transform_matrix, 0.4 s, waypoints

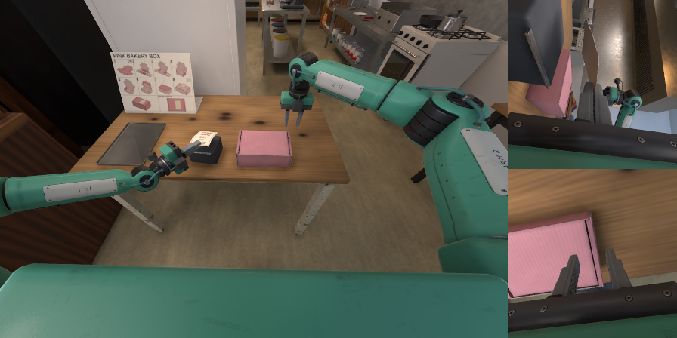R 713 -142 153, -1 0 -100, -2 -100 0, 36. L 594 223 139, 76 -65 1, -1 0 100, 0. Base. Camera 131 3 577, 62 1 -78, 2 -100 0
right matrix: 1.000 -0.018 -0.009 0.713 -0.018 -1.000 -0.002 -0.142 -0.009 0.002 -1.000 0.153; gripper: 0.036
left matrix: 0.652 -0.011 0.758 0.594 0.758 -0.001 -0.652 0.223 0.008 1.000 0.008 0.139; gripper: 0.000
base: 0.000 0.000 0.000

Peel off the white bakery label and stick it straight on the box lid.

left matrix: 0.634 -0.010 0.773 0.607 0.773 0.000 -0.634 0.154 0.006 1.000 0.008 0.162
